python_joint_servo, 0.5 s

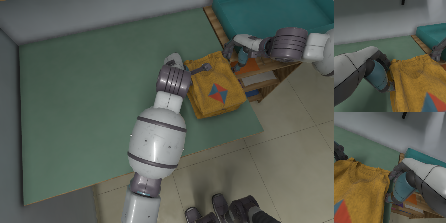R joints 49 52 -66 111 24 -59 76, 628 -183 58, 2 21 -98, 99 -13 0, 53, tips 21 21 153, 30 95 155, 6 94 155. L joints 24 20 -30 108 17 -66 50, 632 18 58, 1 -43 -90, -100 -9 3, 53, tips 22 -21 153, 30 -95 154, 6 -94 154. Torso joints 553. Base. Camera 259 241 721, 35 -15 -93, -34 -94 2
right.servo_j([0.849, 0.913, -1.146, 1.939, 0.418, -1.022, 1.334])
right.gripper.move(0.053)
right.move_thumb(0.021, 0.021, 0.153)
right.move_index(0.030, 0.095, 0.155)
right.move_middle(0.006, 0.094, 0.155)
left.servo_j([0.415, 0.350, -0.526, 1.877, 0.305, -1.153, 0.876])
left.gripper.move(0.053)
left.move_thumb(0.022, -0.021, 0.153)
left.move_index(0.030, -0.095, 0.154)
left.move_middle(0.006, -0.094, 0.154)
torso.move(0.553)
base.move(0.000, 0.000, 0.000)

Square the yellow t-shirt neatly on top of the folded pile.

right.servo_j([0.857, 0.928, -1.159, 1.938, 0.424, -1.006, 1.338])
right.move_index(0.029, 0.094, 0.155)
left.servo_j([0.412, 0.362, -0.518, 1.877, 0.319, -1.147, 0.869])
left.move_middle(0.006, -0.095, 0.154)
